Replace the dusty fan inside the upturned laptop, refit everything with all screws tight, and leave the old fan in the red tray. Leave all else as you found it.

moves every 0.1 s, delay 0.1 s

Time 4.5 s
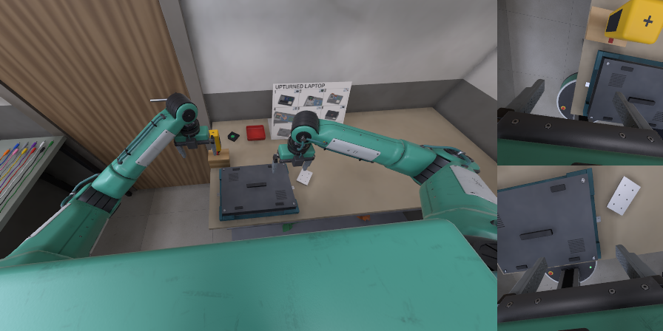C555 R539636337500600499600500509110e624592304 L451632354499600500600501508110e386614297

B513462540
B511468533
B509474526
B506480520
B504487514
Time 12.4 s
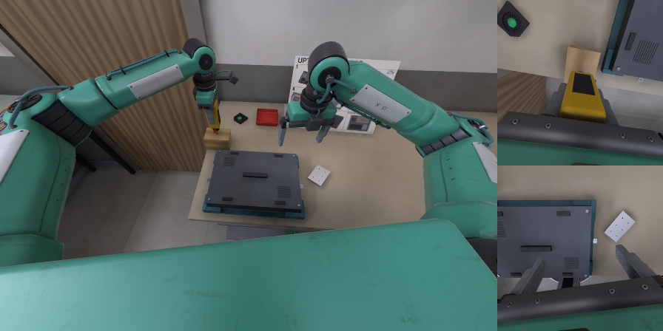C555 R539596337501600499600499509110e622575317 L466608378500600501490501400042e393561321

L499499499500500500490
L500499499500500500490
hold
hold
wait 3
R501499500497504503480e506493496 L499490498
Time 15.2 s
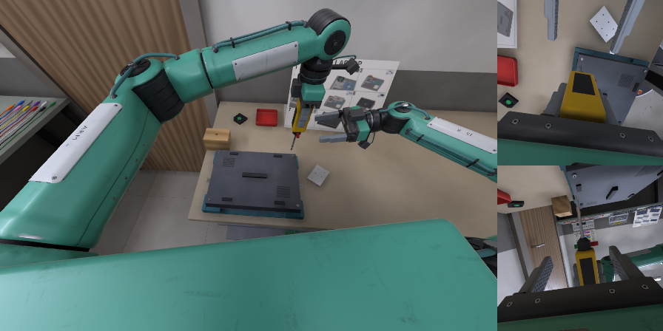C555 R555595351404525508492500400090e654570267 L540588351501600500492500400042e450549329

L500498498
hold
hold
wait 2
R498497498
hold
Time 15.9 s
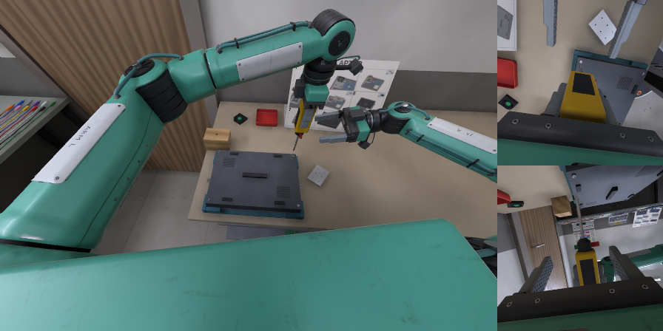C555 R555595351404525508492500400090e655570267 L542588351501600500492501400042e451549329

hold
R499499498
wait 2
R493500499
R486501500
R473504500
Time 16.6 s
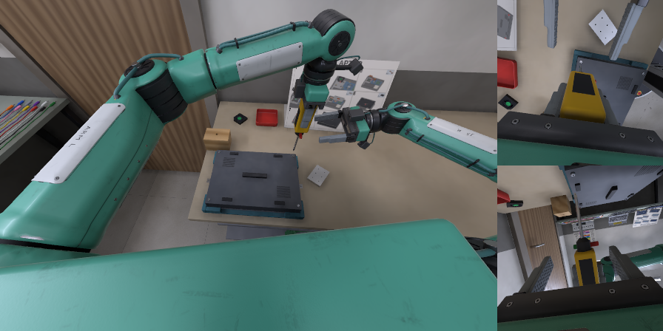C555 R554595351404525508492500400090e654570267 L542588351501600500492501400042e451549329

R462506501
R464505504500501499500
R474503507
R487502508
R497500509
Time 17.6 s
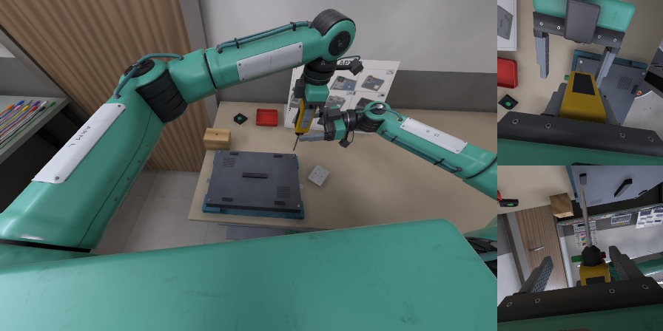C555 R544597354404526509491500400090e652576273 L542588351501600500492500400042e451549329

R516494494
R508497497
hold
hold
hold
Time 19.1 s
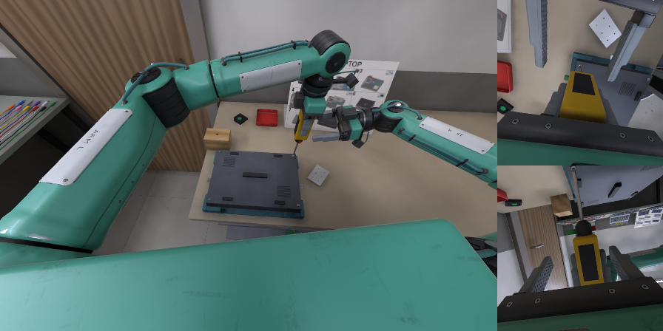C555 R551595353404526508491500400090e653573270 L543595351501600501492501400042e452552329

hold
hold
hold
hold
hold
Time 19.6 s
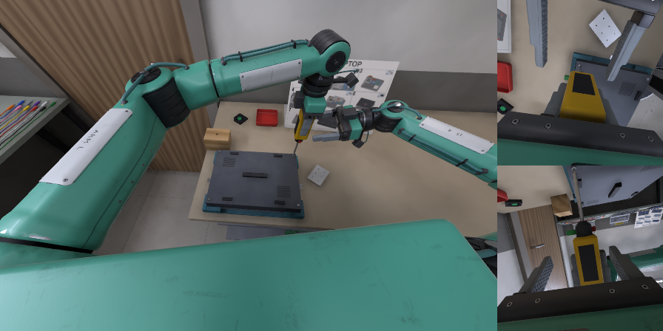C555 R551595353404526508491500400090e653573270 L543595351501600501492501400042e452552329

hold
hold
hold
hold
hold
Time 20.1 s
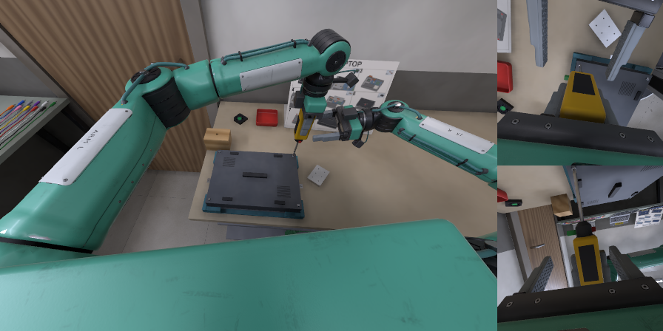C555 R551595353404526508491500400090e653573270 L543595351501600501492501400042e452552330

R503495503500500499460
R508492507500500496460
R519497516499500491460
R528505524499500485473
R531517530498499475500
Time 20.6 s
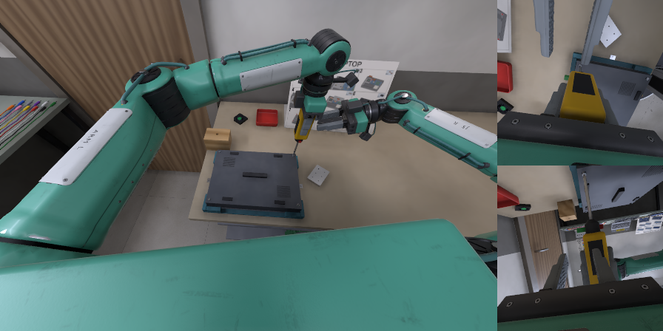C555 R557594358407536508491500400031e653572272 L543595351501600501492501400042e452552330

R530526532497499465500
R526530532497500458500e482498541
R522530529497501456500e478495545
R521529526497501456500
R520527524498500458500
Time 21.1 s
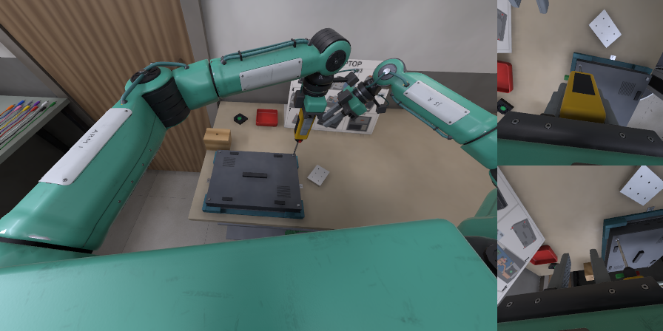C555 R574611376460591503492499400031e643571295 L543595351501600501492501400042e452552329

R516523519498500465500
R511519513499500474500
R506514507500500485500
R502509502500500493500
R500505500
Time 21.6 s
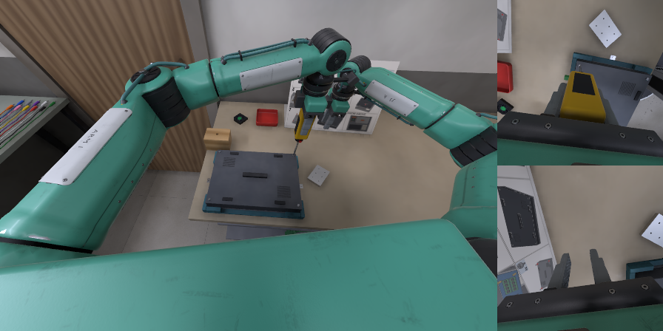C555 R580620382499600500491500400031e634571306 L543595351501600501492501400042e452552329

hold
hold
hold
hold
hold
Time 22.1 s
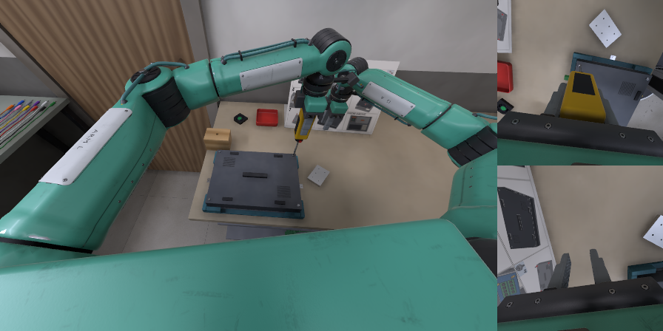C555 R580621383500600500492500400031e634571307 L543595351501600501492501400042e452552329

R500500500
hold
hold
hold
hold
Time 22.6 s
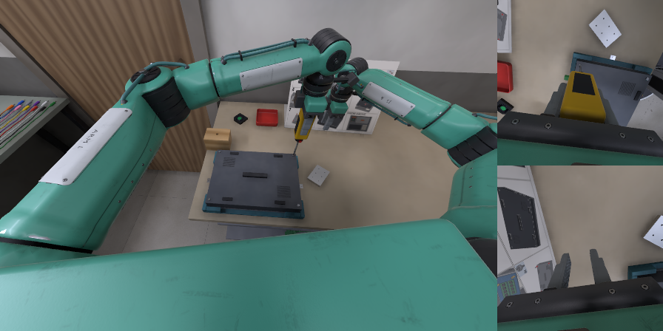C555 R580621383500600500492500400031e634571307 L543595351501600501492501400042e452552329

hold
hold
hold
hold
hold
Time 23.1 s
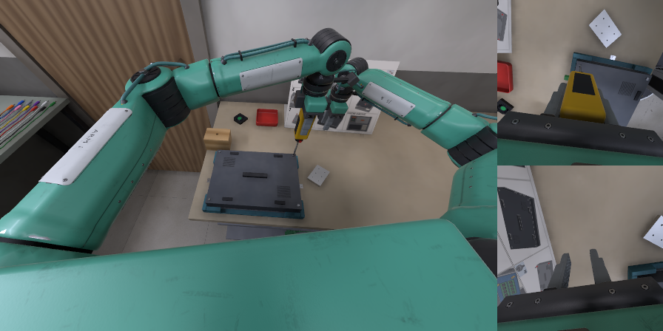C555 R580621383500600500492500400031e634571307 L543595351501600501492501400042e452552329

hold
hold
hold
hold
hold
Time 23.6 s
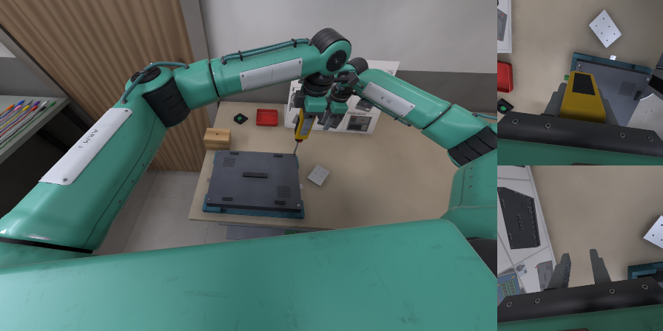C555 R580621383500600500492500400031e634571307 L543595351501600501492501400042e452552329

hold
L499508499
L499502499
L499495498
L499488492
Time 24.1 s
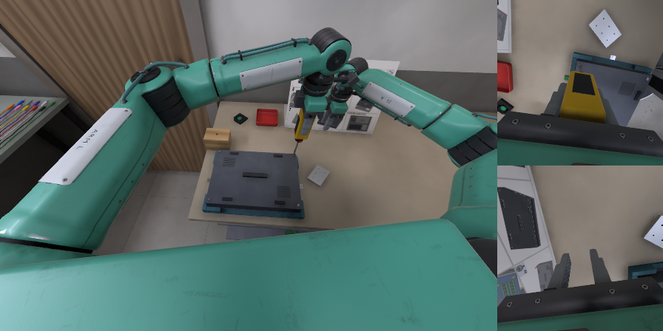C555 R580621383500600500492500400031e633571307 L543595350501600501492501400042e452552329

L498484482
L496486466
L495491451e491494501
L495495443e491483500
L494497438e494486500
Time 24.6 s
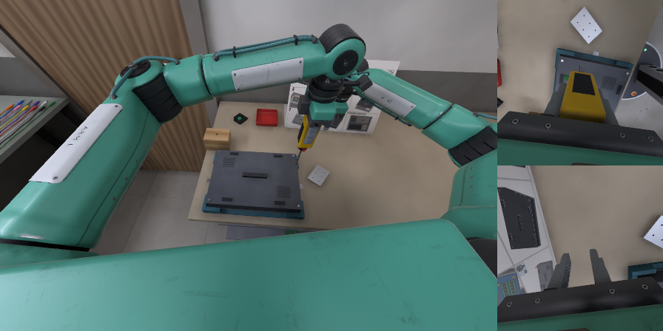C555 R580621382500600500492500400031e634571306 L541589330501600501492501400042e448547329

L494498437499500501500e499496500
L494499440e506499499
L495499451e506499499
L497499463
L498499477
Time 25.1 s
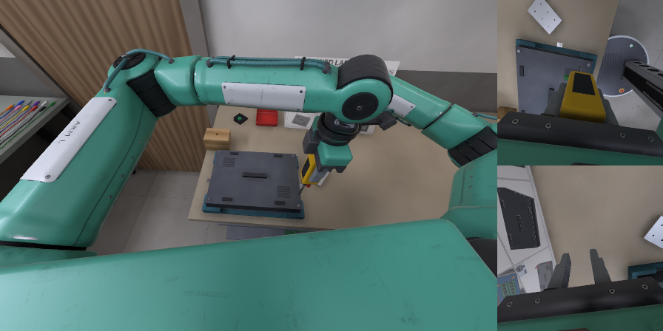C555 R580621382500600500492500400031e633571307 L539589302501600501493501400042e450545329

L498499487
hold
L499498498
R499499499
hold
L499500499
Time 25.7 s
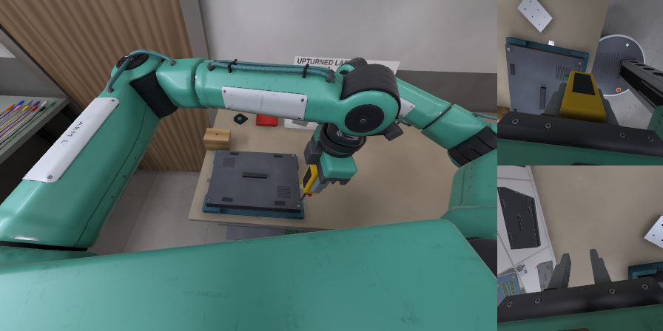C555 R580621382500600500492500400031e633571307 L538589299501600500492500400042e450545329

L500507499
L501513499
L501515499
L500514499
L499508499
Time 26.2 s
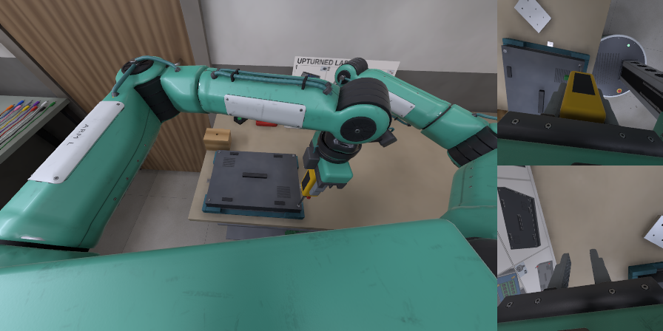C555 R580621382500600500492500400031e633571307 L539595299500600500493500400042e451548329

hold
hold
hold
hold
hold
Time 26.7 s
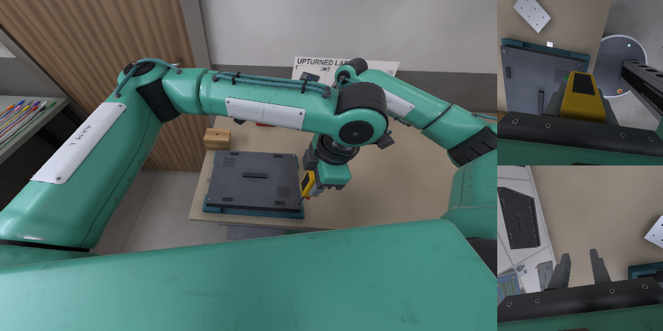C555 R580621383500600500492500400031e634571307 L539595299501600500492500400042e451548329

hold
hold
hold
hold
hold
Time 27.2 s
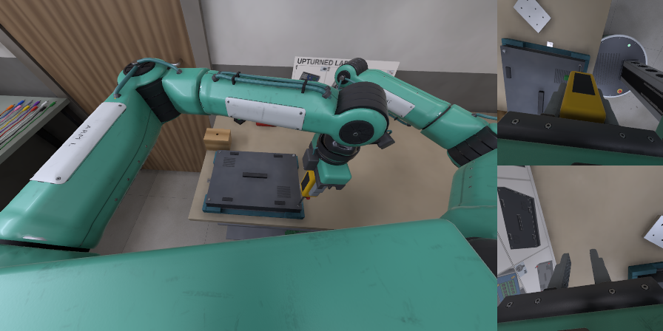C555 R580621383500600500492500400031e634571307 L539595299501600500492500400042e451548329

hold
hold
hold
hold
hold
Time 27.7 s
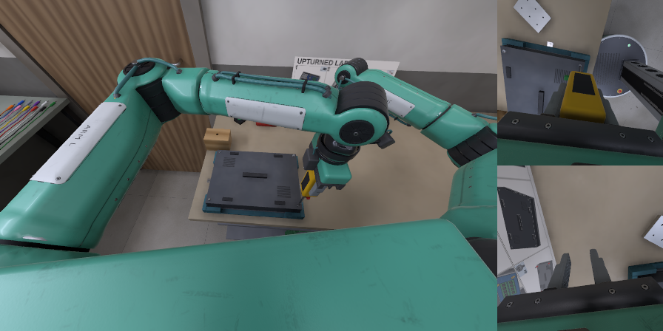C555 R580621383500600500492500400031e634571307 L539595299501600500492500400042e451548329

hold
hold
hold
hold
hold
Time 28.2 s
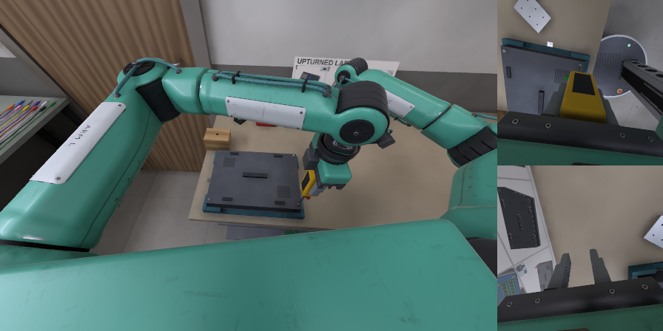C555 R580621383500600500492500400031e634571307 L539595299501600500492500400042e451548329

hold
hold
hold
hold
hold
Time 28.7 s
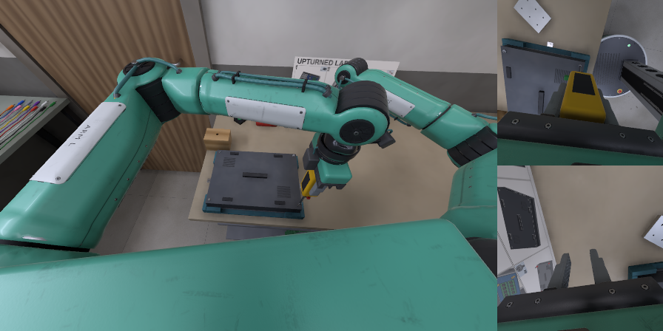C555 R580621383500600500492500400031e634571307 L539595299501600500492500400042e451548329

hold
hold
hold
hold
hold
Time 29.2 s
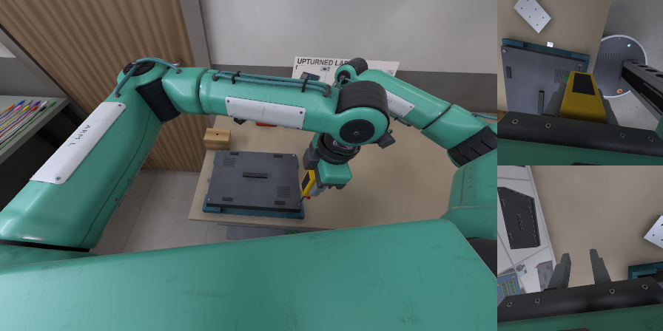C555 R580621383500600500492500400031e634571307 L539595299501600500492501400042e451548329

L499506499
L499500499
L497493499
L488487499
L476484499
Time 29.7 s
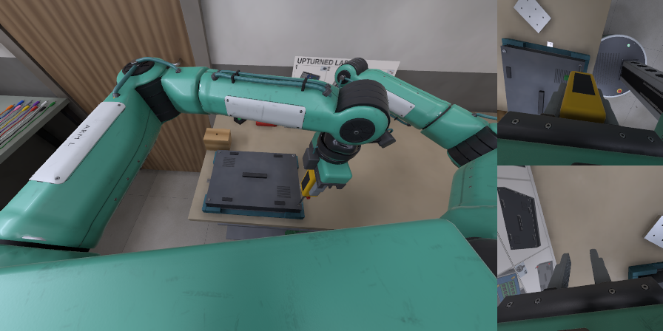C555 R580621382500600500492500400031e633571307 L539594299501600500492500400042e450547329

L458488501
L443492504500501500500
L435495504
L433497504e432504493
L433498504e430503487
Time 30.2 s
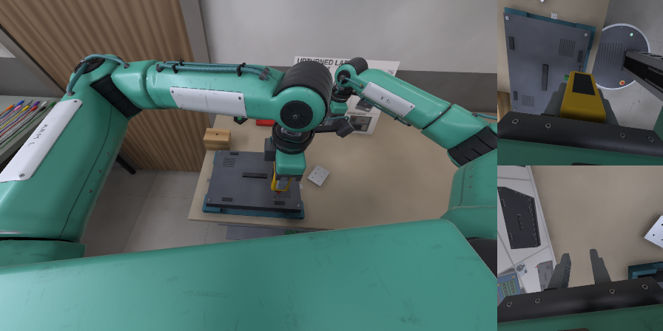C555 R580621382500600500492500400031e633571307 L515589301501600500492500400042e426547330

L433498504
L432498504
L435498503
L446499502
L459499502
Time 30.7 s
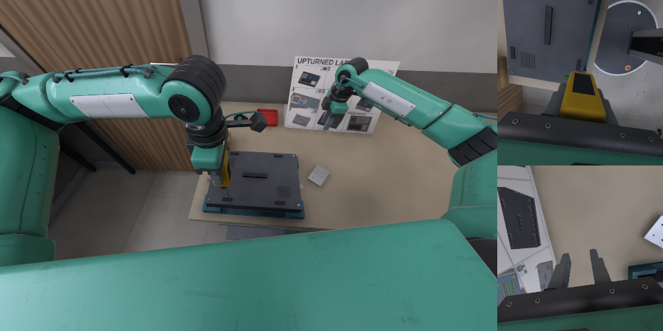C555 R580621382500600500492500400031e634571306 L478589305501600500492500400042e387550318

L474498502
L487499501
L495499500
hold
hold
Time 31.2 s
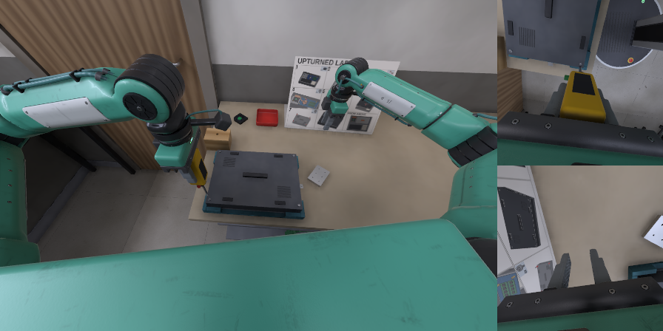C555 R580621383500600500492500400031e634571307 L465589306501600500492500400042e374552310

L499503498
L499508498501499499500
L499512498
L499514498500500500500
L499512499
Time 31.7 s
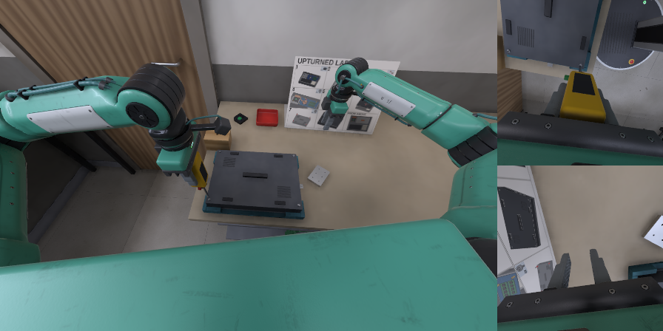C555 R580621383500600500492500400031e634571307 L465592306501600501492501400042e373555309

L500509499
L499507499
hold
hold
hold
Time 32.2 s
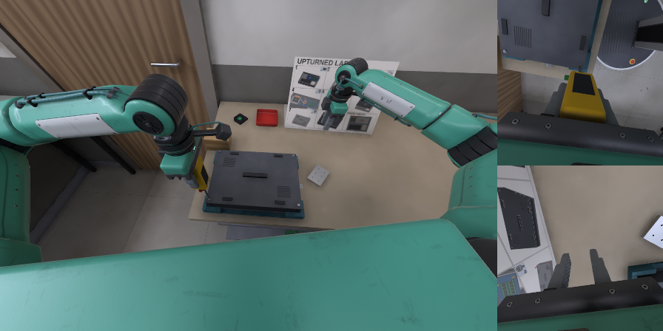C555 R580621383500600500492500400031e634572307 L465595306501600500492501400042e373557310

hold
hold
hold
hold
hold
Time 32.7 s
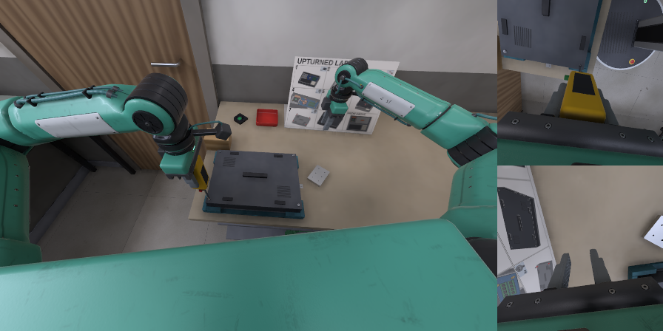C555 R580621383500600500492500400031e634571307 L465595306501600500492500400042e373557310

hold
hold
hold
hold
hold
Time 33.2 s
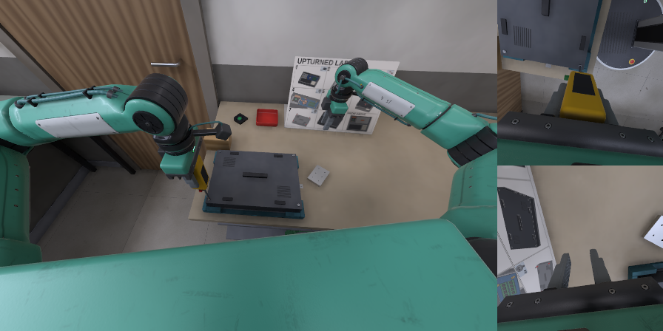C555 R580621383500600500492500400031e634571307 L465595306501600500492500400042e373557309

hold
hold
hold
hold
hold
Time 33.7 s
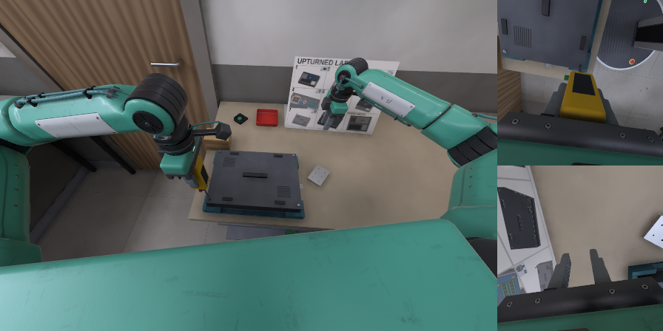C555 R580621383500600500492500400031e634571307 L465595306501600500492500400042e373557309

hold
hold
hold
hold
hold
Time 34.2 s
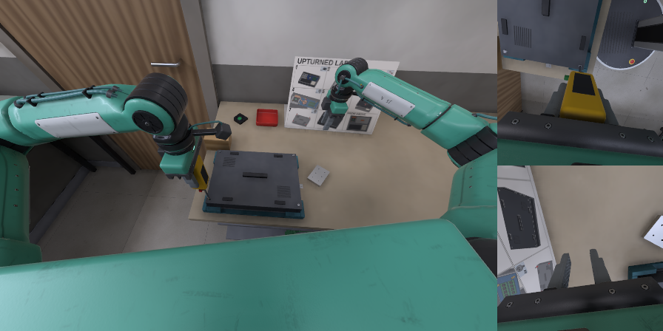C555 R580621383500600500492500400031e634571307 L465595306501600500492500400042e373557310

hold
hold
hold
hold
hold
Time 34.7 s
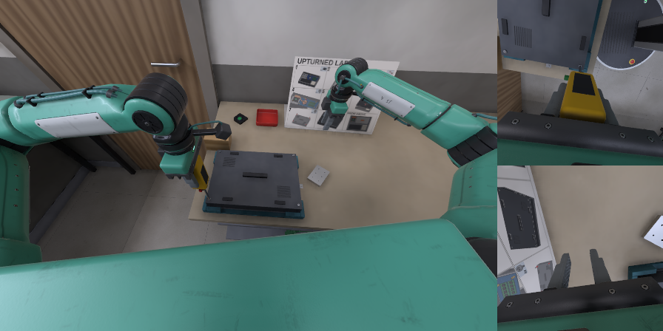C555 R580621383500600500492500400031e634571307 L465595306501600500492501400042e373557310

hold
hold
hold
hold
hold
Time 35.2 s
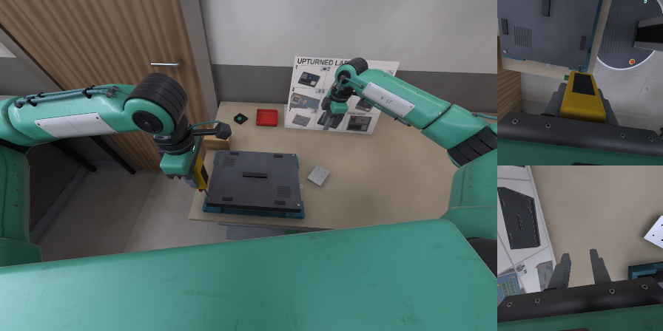C555 R580621383500600500492500400031e634571307 L465595306501600500492501400042e373557310

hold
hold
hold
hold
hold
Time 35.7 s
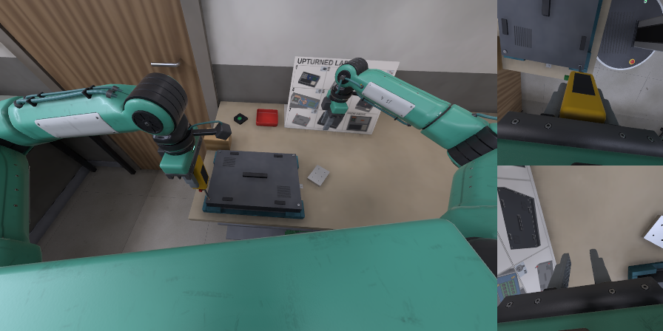C555 R580621383500600500492500400031e634571307 L465595306501600500492501400042e373557310

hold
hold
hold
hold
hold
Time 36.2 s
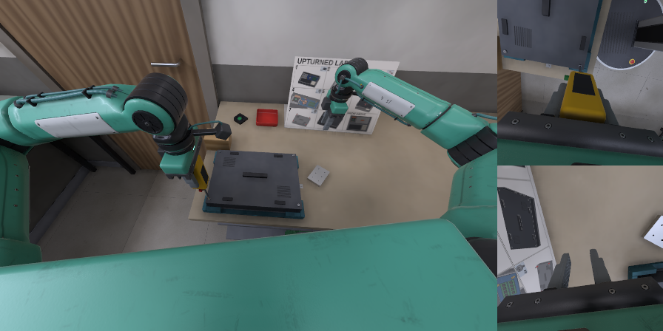C555 R580621383500600500492500400031e634571307 L465595306501600500492501400042e373557309

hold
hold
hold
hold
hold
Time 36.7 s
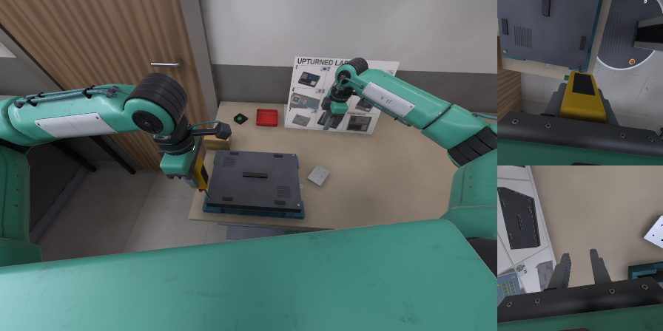C555 R580621383500600500492500400031e634571307 L465595306501600500492501400042e373557309

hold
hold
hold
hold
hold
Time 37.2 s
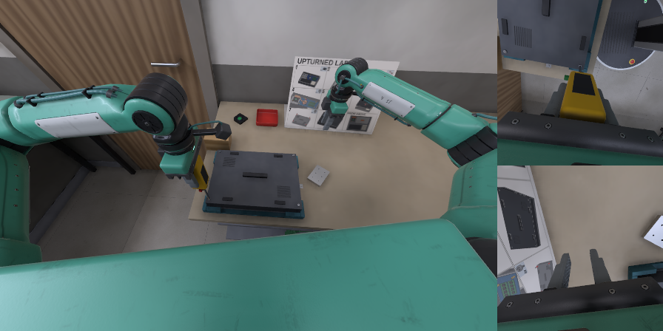C555 R580621383500600500492500400031e634571307 L465595306501600500492501400042e373557309

L499506499
L499501499
L499494500
L500488506
L501485515
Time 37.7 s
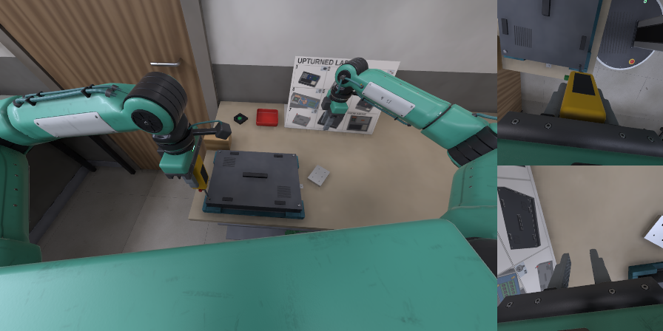C555 R580621383500600500492500400031e634571307 L465594306501600500492500400042e373556309

L502488531
L503491547e507495505
L504494556e511497508
L504496559e514499510
L504497560e515501511
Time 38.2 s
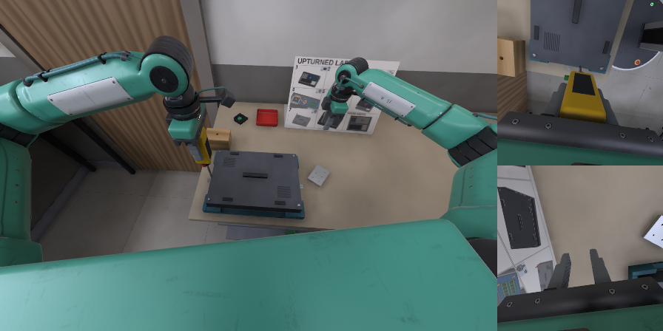C555 R580621383500600500492500400031e634571307 L467589326501600499492500400042e377553312

L504497556e518499512
L503498545e515500510
L502498533e513500508
L501498520e509498505
L500498510
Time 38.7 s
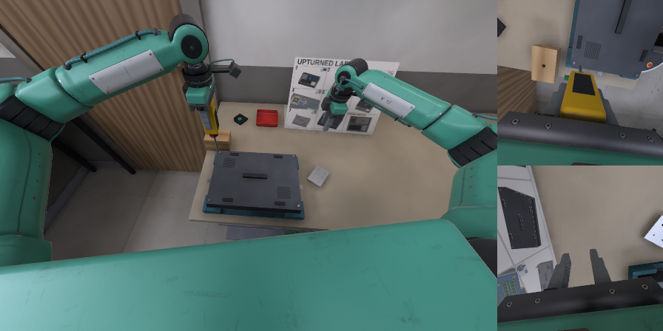C555 R580622382500600500492500400031e634572306 L470590355501600499492500400042e386553317

L500498503501500499500
L499497500
hold
hold
L500504499
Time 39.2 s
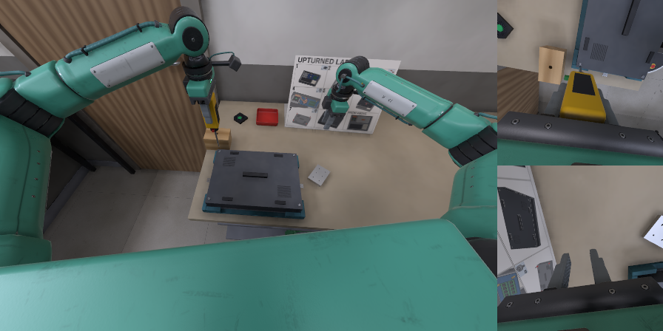C555 R580620382500600500492500400031e634571306 L470588357501600500492501400042e386552318

L499510498
L498513498
L498514499
L499512499
L499509499
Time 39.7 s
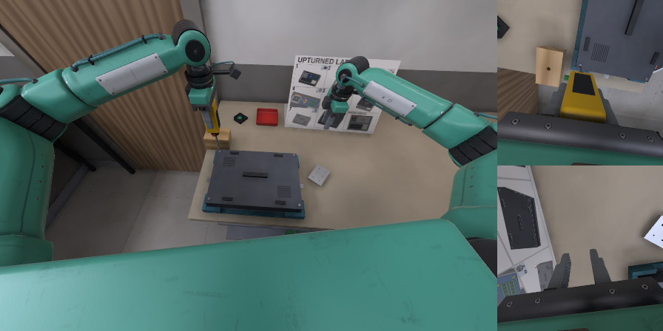C555 R580620382500600500492500400031e634571306 L470594357501600500492500400042e386555317

L500507499
hold
hold
hold
L499508499500500500500
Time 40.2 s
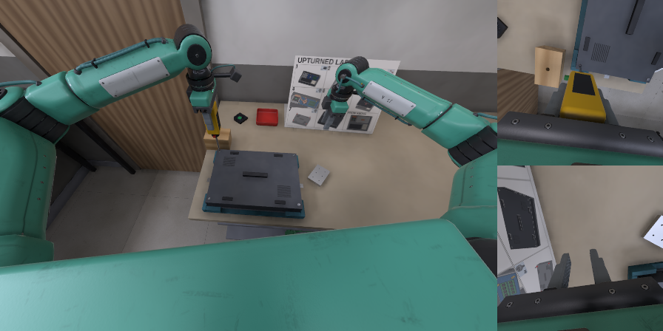C555 R580620383500600500492500400031e634571307 L470594357501600500492500400042e386556318

hold
hold
hold
hold
hold
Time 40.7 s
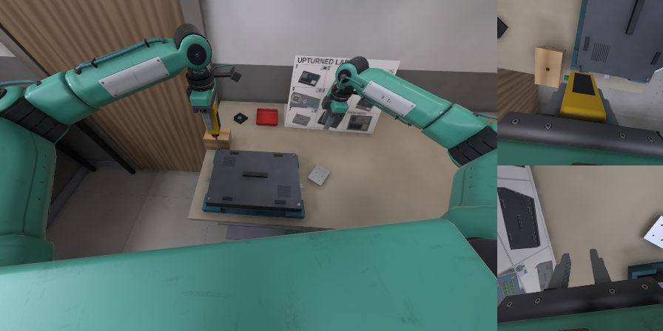C555 R580620383500600500492500400031e634571307 L470594357501600500492501400042e386556318

hold
hold
hold
hold
hold
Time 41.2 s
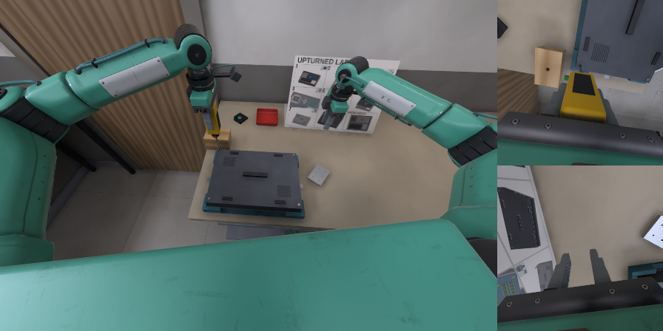C555 R580620383500600500492500400031e634571307 L470594357501600500492500400042e386556318

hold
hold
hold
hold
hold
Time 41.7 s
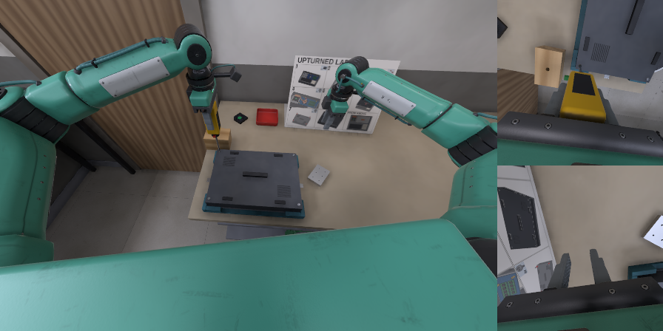C555 R580620383500600500492500400031e634571307 L470594357501600500492500400042e386556318

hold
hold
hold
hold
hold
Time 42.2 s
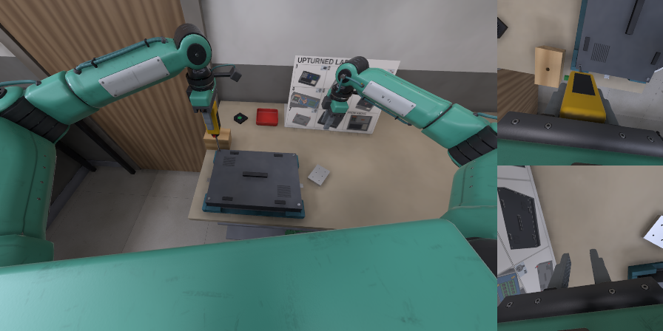C555 R580620383500600500492500400031e634571307 L470594357501600501492501400042e386556318

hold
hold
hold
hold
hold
